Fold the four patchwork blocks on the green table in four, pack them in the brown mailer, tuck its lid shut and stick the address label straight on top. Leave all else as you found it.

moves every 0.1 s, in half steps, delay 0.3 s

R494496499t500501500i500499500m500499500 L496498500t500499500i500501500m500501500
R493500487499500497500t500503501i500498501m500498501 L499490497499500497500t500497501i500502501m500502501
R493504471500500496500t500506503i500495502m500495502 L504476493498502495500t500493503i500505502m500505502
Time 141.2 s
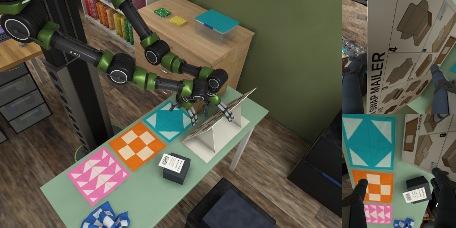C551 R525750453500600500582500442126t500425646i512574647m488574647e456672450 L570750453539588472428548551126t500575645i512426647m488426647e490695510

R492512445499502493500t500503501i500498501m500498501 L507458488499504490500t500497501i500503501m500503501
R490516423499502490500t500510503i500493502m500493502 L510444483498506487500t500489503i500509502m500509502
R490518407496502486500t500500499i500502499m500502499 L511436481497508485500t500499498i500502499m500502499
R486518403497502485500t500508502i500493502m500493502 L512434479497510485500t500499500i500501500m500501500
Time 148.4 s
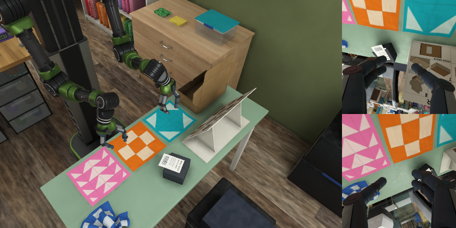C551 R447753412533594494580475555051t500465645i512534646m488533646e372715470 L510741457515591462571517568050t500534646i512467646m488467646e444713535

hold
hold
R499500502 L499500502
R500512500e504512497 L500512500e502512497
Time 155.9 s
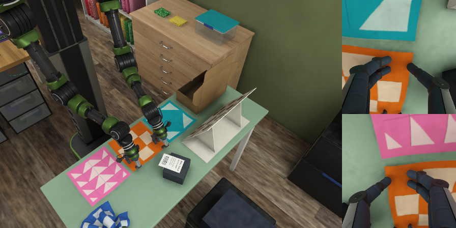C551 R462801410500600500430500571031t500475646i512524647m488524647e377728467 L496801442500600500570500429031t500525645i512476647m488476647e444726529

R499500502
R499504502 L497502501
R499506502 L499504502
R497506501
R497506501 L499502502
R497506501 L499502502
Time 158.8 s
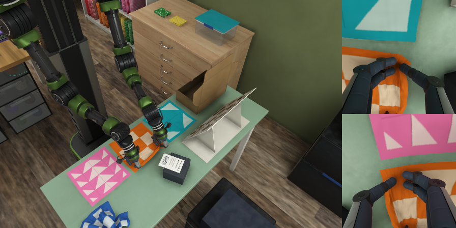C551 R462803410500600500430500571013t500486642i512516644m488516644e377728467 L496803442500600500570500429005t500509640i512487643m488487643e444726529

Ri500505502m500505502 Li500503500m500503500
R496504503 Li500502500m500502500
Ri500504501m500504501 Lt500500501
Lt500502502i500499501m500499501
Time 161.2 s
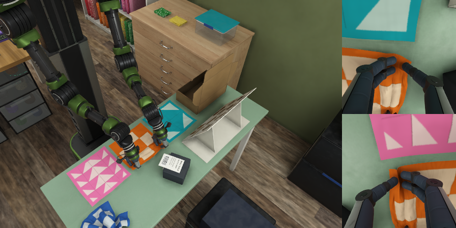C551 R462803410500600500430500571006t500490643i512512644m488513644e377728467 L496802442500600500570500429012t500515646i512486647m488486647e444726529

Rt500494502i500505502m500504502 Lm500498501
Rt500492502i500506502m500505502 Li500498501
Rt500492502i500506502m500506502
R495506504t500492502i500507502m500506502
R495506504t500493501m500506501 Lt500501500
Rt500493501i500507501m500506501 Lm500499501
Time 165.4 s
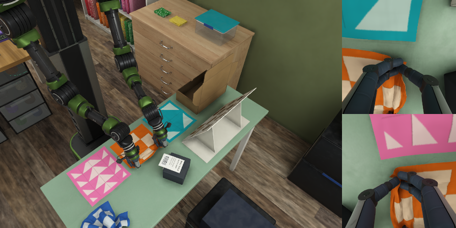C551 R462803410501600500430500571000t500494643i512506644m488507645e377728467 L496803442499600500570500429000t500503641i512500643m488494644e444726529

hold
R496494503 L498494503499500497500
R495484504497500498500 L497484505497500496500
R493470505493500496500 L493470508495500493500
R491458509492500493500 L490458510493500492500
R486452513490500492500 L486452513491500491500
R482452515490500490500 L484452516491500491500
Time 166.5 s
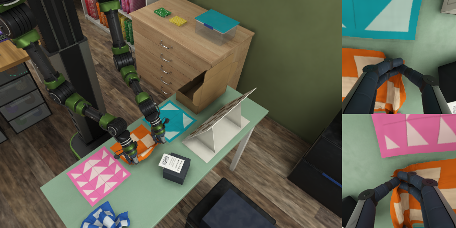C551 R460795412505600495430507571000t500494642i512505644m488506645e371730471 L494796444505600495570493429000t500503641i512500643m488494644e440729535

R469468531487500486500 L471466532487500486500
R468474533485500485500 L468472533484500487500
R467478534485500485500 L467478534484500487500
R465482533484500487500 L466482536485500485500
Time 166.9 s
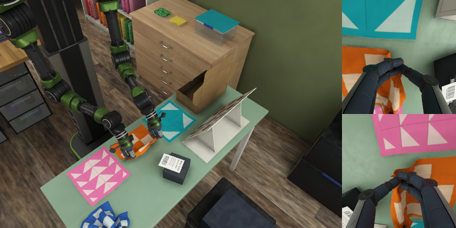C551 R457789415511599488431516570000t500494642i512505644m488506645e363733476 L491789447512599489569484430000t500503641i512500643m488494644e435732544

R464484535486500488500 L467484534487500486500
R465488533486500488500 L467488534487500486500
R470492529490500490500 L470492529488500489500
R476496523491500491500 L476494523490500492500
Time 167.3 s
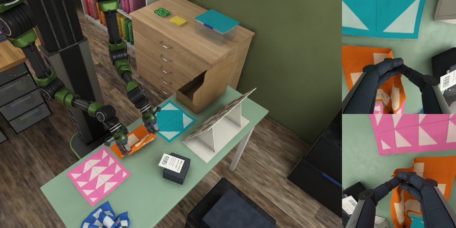C551 R452785420519596481432527568000t500494642i512505644m488506645e353734482 L486785452519596481568473432000t500503641i512500643m488494644e430734554

R485496515 L485496515
hold
L497500505
hold
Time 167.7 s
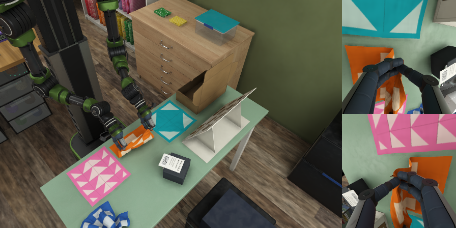C551 R447783424525594475434535566000t500494642i512505644m488506645e344734487 L481783456526593475566464434000t500503641i512500643m488494644e426734563

hold
hold
R494500506497500496500 L494500506496500495500
R490502510492502493500 L490502510493500492500
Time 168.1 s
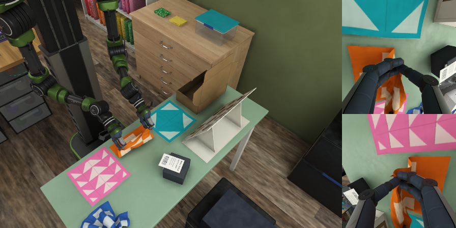C551 R447783425526593474435537566000t500494642i512505644m488506645e342734487 L481783457526593474565463434000t500503641i512500643m488494644e425734565

R482504515488502489500 L484504516489500487500
R479506518484500484500 L481506522484500484500
R477508521480500482500 L477508524482500483500
R477510521481500480500 L477510524480500482500
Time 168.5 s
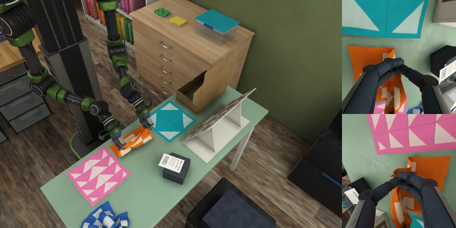C551 R446784426528592472436540566000t500494642i512505644m488506645e341734488 L480784458528592472565460435000t500503641i512500643m488494644e425734566

R476512523481500480500 L477512524481500480500
R477516521481500480500 L477514524481500480500
R477516521478500481500 L477514524479500479500
R477516521478500481500 L477516524479500479500
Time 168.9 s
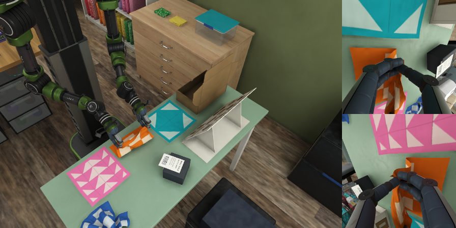C551 R443785429536586463440552561000t500494642i512505644m488506645e333733490 L477785461537586463560448439000t500503641i512500643m488494644e423734574

R477516521478498481500 L478518522479500479500
R478518520481498480500 L478520522481500480500
R478520520481500480500 L479520521480500482500
R479524518481500480500 L481522522480500482500
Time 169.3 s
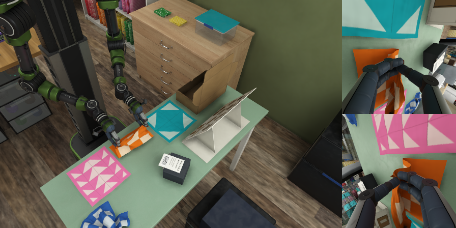C551 R440787432544577454446564555000t500494642i512505644m488506645e327732491 L474787464546577455554436446000t500503641i512500643m488494644e422732580

R480524519479500479500 L482526520479500479500
R480526516479500479500 L482528520479500479500
R481528517481500480500 L483528518481500480500
R482526515483500481500 L486526517482500483500
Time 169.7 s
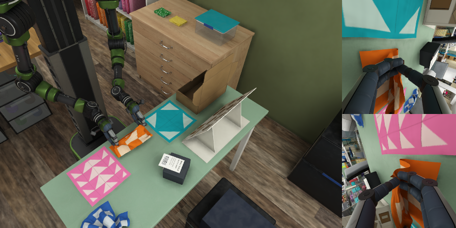C551 R436790435552567447453574548000t500495642i512506644m488506645e323731491 L471790467553567447547425453000t500503641i512500643m488494644e423732583

R484522512485500485500 L488522514485500485500
R488518509488500489500 L491520511488500489500
hold
R495506502496500495500
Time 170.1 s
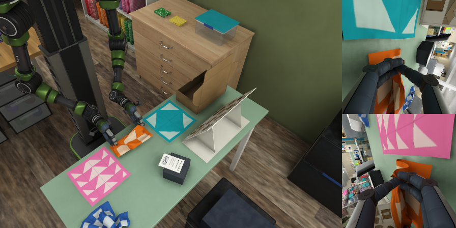C551 R434794437558556441461583540000t500495642i512506644m488506645e323731489 L468794470559555441539417461000t500503641i512500643m488494644e425732583

hold
L501500503
hold
L501500503
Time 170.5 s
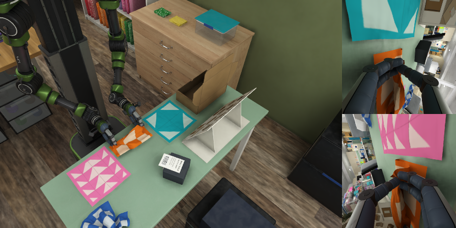C551 R433796438561551439464586536000t500495642i512506644m488506645e324731488 L467796471561550439535414464000t500503641i512500643m488494644e426732581

R501498498 L502500501
R503496495 L506498497
R507494492 L511494492
R510492487 L518492489
R511490485 L519490486
R511488484 L520490484
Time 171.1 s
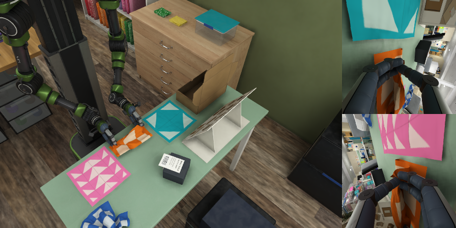C551 R433796438561550439465586536000t500495642i512506644m488506645e325731488 L467796471561550439535414464000t500503641i512500643m488494644e426732581

R511488485 L520490484
R510490487 L518492487
R506492490 L514492492
hold
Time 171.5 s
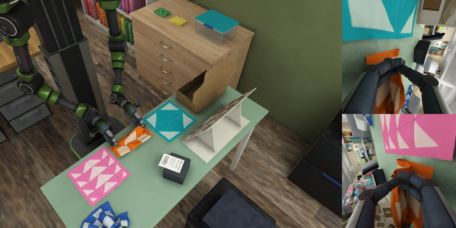C551 R435795436561550439465586536000t500495642i512506644m488506645e326732489 L469795468561550438535414464000t500503641i512500643m488494644e425733579

hold
hold
hold
R500492496 L504492500
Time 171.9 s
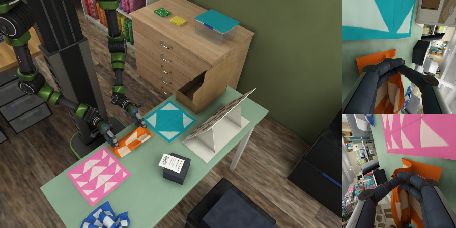C551 R436794435561550439465586536000t500495642i512506644m488506645e327732489 L472794466561550439535414464000t500503641i512500643m488494644e425733578

R503484495 L506484497
R506474490 L508474493
R510468487 L512468491
R511464484 L514466487
R514464483 L517464486
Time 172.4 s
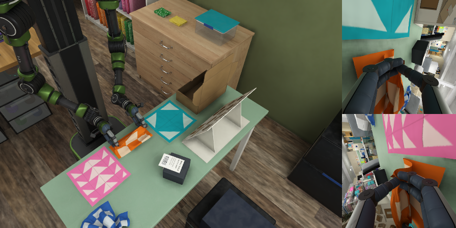C551 R437793434561550439464586536000t500495642i512506644m488506645e326732489 L472792466561550439535414464000t500503641i512500643m488494644e424733578

R515466481 L518466485
R515466481 L520468484
R517468478 L521468482
R520468477 L522468480
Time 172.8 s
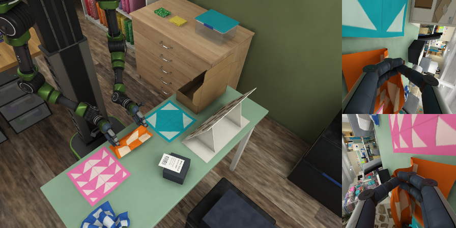C551 R439787432561550439464586536000t500495642i512506644m488506645e326731490 L474787464561550439535414464000t500503641i512500643m488494644e424733579

R521470475 L526470478
R522472473 L527474476
R522478473 L528480474
R522488473 L527488476
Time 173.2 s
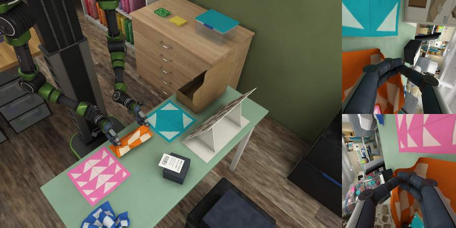C551 R442783429561551439464586536000t500495642i512506644m488506645e327732491 L477782461561550439535414464000t500503641i512500643m488494644e423733578

R521498475 L523498479
R520508477 L522508480
R515514481 L519514483
R511514485 L514516487
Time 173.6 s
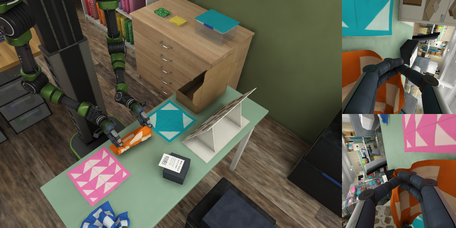C551 R446780425561550439464586536000t500495642i512506644m488506645e330732491 L481780457561550439535414464000t500503641i512500643m488494644e423733575

R506510490 L509510491
R503504495
hold
hold
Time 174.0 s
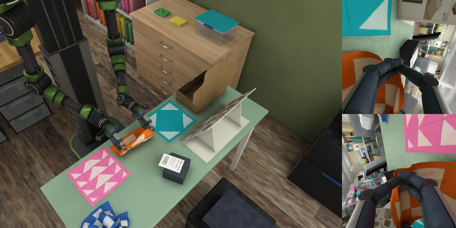C551 R449782422561550439464586536000t500495642i512506644m488506645e334733490 L484782454561550439535414464000t500503641i512500643m488494644e424734571

L501500503
hold
R498502499 L501504503
R497508501 L501510503
R496518503 L498518503
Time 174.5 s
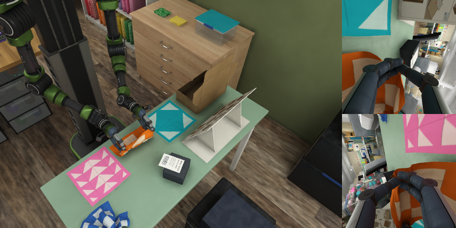C551 R449782422561550439465586536000t500495642i512506644m488506645e335733489 L484782453561550439535414464000t500503641i512500643m488494644e424734570

R494526503 L497524505
R492528507 L493528508
R489528508 L491528511
R486526513 L489526515
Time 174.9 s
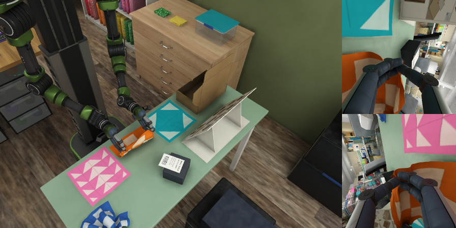C551 R449784422561550439465586536000t500495642i512506644m488506645e336733489 L484784453561550439535414464000t500503641i512500643m488494644e424734569

R482522515 L485524519
R478520520 L482520524
R476518523 L478518527
R472516526 L477516529
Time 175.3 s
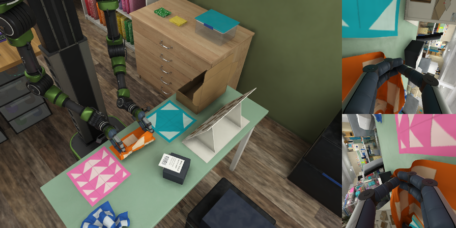C551 R447789423561550439465586536000t500495642i512506644m488506645e336733489 L483789455561550439535414464000t500503641i512500643m488494644e425734569

R472516526 L477516529
R472516526 L477516529
R473516524 L477516529
R474514522 L478516527
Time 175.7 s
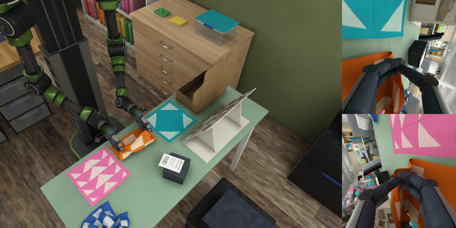C551 R444792427561550439465586536000t500495642i512506644m488506645e334733489 L479792458561550439535414464000t500503641i512500643m488494644e424734571

R475512520 L479514525
R478510520 L482512524
R481508517 L486508522
R487506511 L489506515
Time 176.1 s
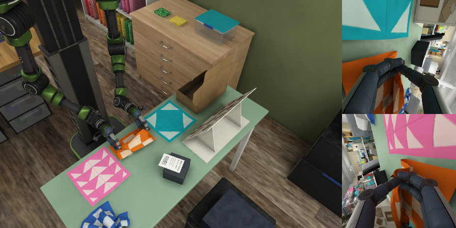C551 R440794431561550439465586536000t500495642i512506644m488506645e331733489 L475794462561550439535414464000t500503641i512500643m488494644e424734573

hold
R495502502
hold
hold
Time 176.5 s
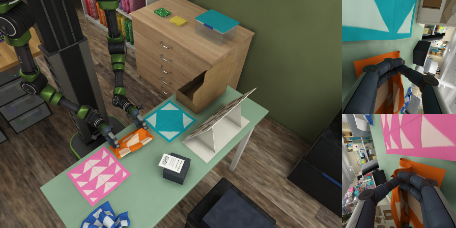C551 R438796433561550439465586536000t500495642i512506644m488506645e329732489 L473796465561550439535414464000t500503641i512500643m488494644e424733575

hold
R495496502495502497500 L500498504496500495500
R494496503490502492500 L500498504491500491500
R490494506484502487500 L499496506485500485500
R489494508483500481500 L499494506482498483500
R488492509479500479500 L497492505479498479500
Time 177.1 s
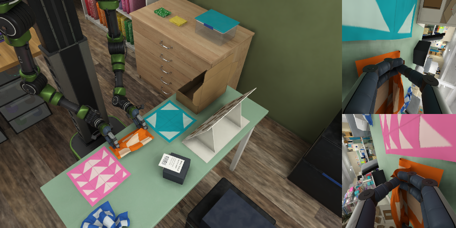C551 R437796434561550439465587536000t500495642i512506644m488506645e329732489 L473796465561550438535413465000t500503641i512500643m488494644e425733576

R485492510479500477500 L496492507478500478500
R485492510476500477500 L496492507476500477500
R485492510478500478500 L496492507478500478500
R488492509481500480500 L499494506480498482500
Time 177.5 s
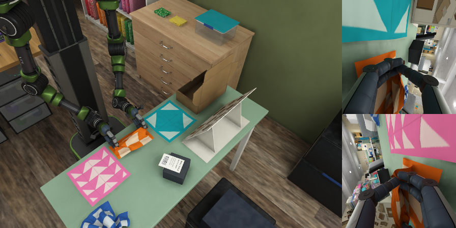C551 R436795435565539435472592528000t500495642i512506644m488506645e331733488 L472795466565539435527408472000t500503641i512500643m488494644e425734572

R489494508485502485500 L500494504485498485500
hold
R493496501494502494500
R496498500
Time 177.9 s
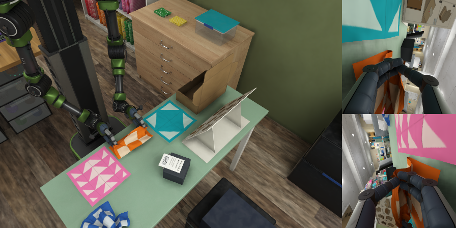C551 R435794436568524431483597517000t500495642i512506644m488506645e336733487 L472793466568523431516403483000t500503641i512500643m488494644e426734566

R496498500 L503498504498500499500
hold
hold
hold
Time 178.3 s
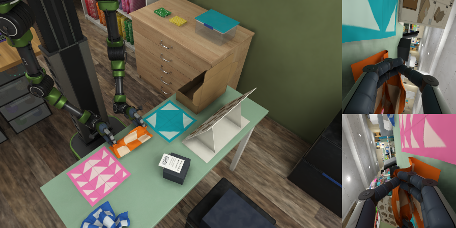C551 R434793437569518430488598513000t500495642i512506644m488506645e339734486 L472793466569518430513402487000t500503641i512500643m488494644e426734563

R496498500 L500498504t500481488
R495496502t500519489i500483492m500483491 L500496504t500486492i500508495m500514493
R492494502t500513493i500489495m500488494 L499494506500498500500t500499500i500497501m500503499
R491492504t500500499i500500499m500500499 L498492508t500511504i500488504m500493502
R491492504t500488503i500510501m500510501 L495490509t500517505i500485504m500488502
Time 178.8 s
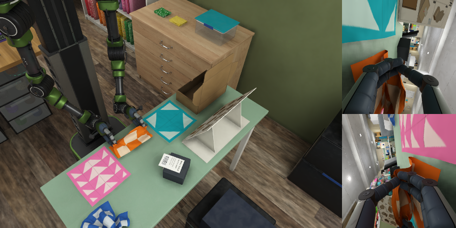C551 R434793437569517430488598512000t500495642i512506644m488506645e339734486 L472793466569518430512402488000t500503641i512500643m488494644e426734563

R493492505t500489504i500509502m500509502 L495490509i500490503m500491502
R494492506t500486504i500513502m500512502 L494492506t500510502i500491501m500492501
R495494504t500492501i500507501m500507501 L495494504t500504500
Rt500496500
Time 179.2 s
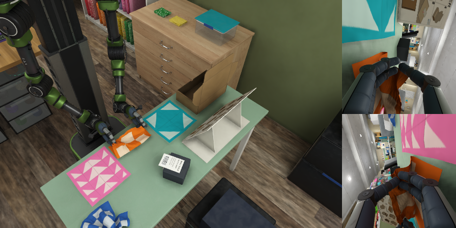C551 R433792437569518430488598513000t500492642i512508644m488508645e337734486 L471792467569518430512402487005t500511644i512490646m488489646e426734564

hold
L499498502
hold
hold
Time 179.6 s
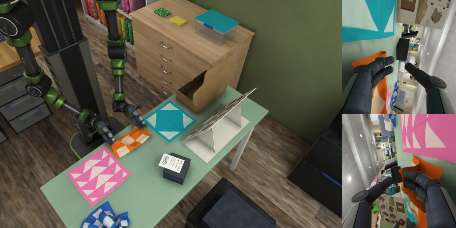C551 R432791438569518430488598513022t500480645i512519646m488519647e336733486 L470791468569518430512402488022t500520646i512482647m488481647e426734566

R494500506503500502500 L494498506502500501500
R488502509504500505500i500501500 L489500512504500505500i500499500
R481506517509500509500 L482500520508500507500
R477508521510500510500t500499500m500501500 L478500527510500510500m500499500
R475508525512498511500 L476498530510500510500
R475504525512500511500 L476498530512500511500t500501500i500499500
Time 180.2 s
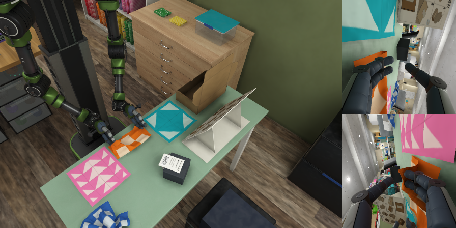C551 R431791439569520430486598514023t500480645i512519646m488519647e334733486 L470791469569519430514402486023t500521645i512481647m488481647e426734568

R474502522515500515500 L477498529514500512500
R477500521516500516500i500501500m500501500 L477496529515500515500
R477498521518500517500 L477494529518500517500
R478496520518500517500t500499500 L480490528519500520500m500499500
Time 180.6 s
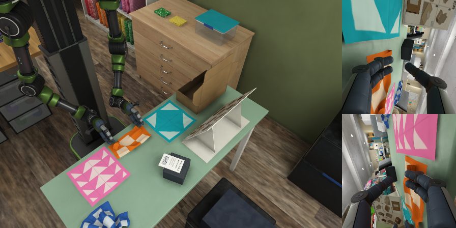C551 R428793442567528432480596520024t500479646i512520646m488520647e328732485 L466791473568528432519404480024t500521645i512480647m488480647e426733576

R478496520519500520500 L480488528521500521500
R480496519519500520500 L481484526519500520500
R484496516516500516500 L484486521516500516500
R488496514514498512500 L487488516513502514500
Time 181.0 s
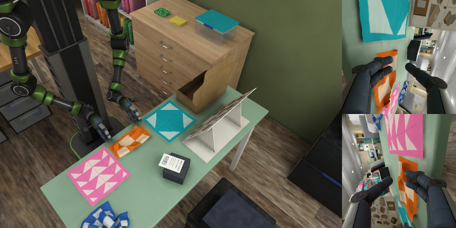C551 R424793445564541435471591530025t500478646i512521647m488521647e319730483 L463791477565540435529409471025t500521645i512480647m488480647e428731585

L491492509
hold
hold
hold
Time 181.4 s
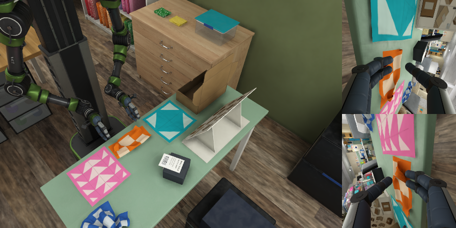C551 R421793448560552439463585537026t500478646i512521647m488521647e313728481 L460789481560552439537414463025t500521645i512480647m488479647e430729593

hold
hold
R498500499
R499500497
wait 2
R500500500
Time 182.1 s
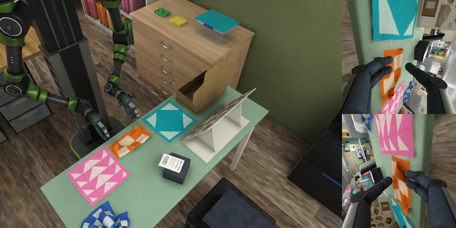C551 R421793448560553440463585538026t500478646i512521647m488521647e312727481 L460789481559553440537415462025t500521645i512480647m488479647e431729594

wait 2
R502490497504502505500 L504492500505498503500t500501500i500499500
R506478494509502509500 L507482499510498508500
R511464488516502516500 L511470497516498516500
R515456485521500521500t500499500i500501500m500501500 L512462495521500521500t500501500i500499500m500499500
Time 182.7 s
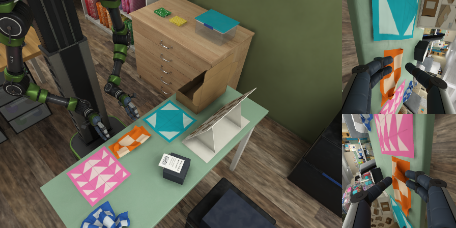C551 R421793448560553440463585538026t500478646i512521647m488521647e312727481 L460789481559553440537415462025t500521645i512480647m488479647e431729594

R517452482524500523500 L514458492523500524500
R520456481526498524500i500501500 L515462490525500525500
R523464479525498525500 L517468486525500525500
R524474477525498525500i500501500m500501500 L518476485525502525500
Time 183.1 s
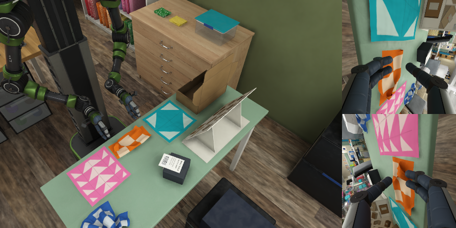C551 R423788446554564444456577546027t500477646i512521647m488521647e309726484 L461785481555563446545422455027t500523646i512479647m488479647e429728597

R528480474524500523500 L519482483523502524500
R529484473526500524500 L521486482523502524500
R532486472526500524500 L522488480526500524500
R532488472525498525500t500499500 L523488479526500524500t500501500i500499500m500499500
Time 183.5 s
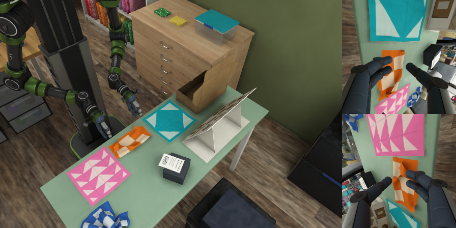C551 R426783443544578454446563555028t500477646i512522647m488522647e310726490 L464780479545577455555437445028t500523646i512478647m488478647e425728597

R533490470525498525500 L523490479525500525500
R535492469525498525500 L523492476525502525500
R536494468527498526500 L524492474527502526500
R536494468527498526500 L524494474527502526500
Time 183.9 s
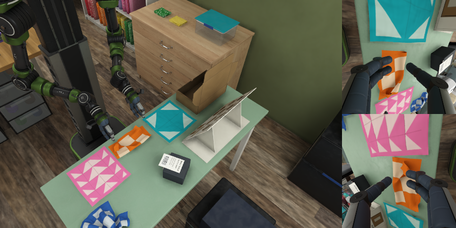C551 R430781438533588466439548563029t500476646i512522647m488522647e318729493 L467779476534588467562452438028t500523646i512478647m488478647e421730591

R535494469526498524500 L524494474525502525500
R534494471522498522500i500501500 L523496476522502522500
R530496475518500517500 L521496479518500517500
R523498479515500515500 L516496484516500513500
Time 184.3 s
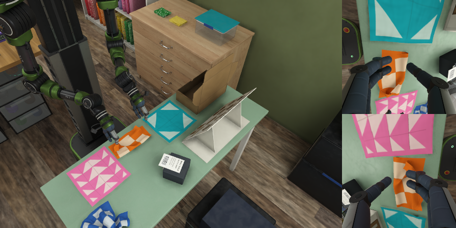C551 R436781433520596479433529568030t500476646i512522647m488522647e332733491 L471778472521596479568470432029t500524646i512477647m488477647e421733580

R514498487
L505498496504500505500
hold
L499498502
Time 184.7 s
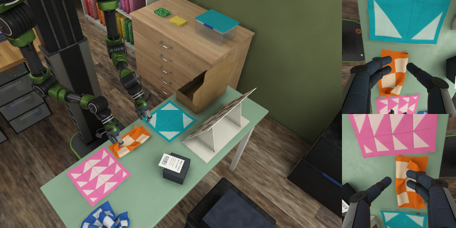C551 R441781429511599489431515570030t500476646i512523647m488522647e344734486 L474778469512599489569484430030t500524646i512477647m488477647e424734569

hold
hold
hold
R497504505506500506500t500498500i500501500m500502500
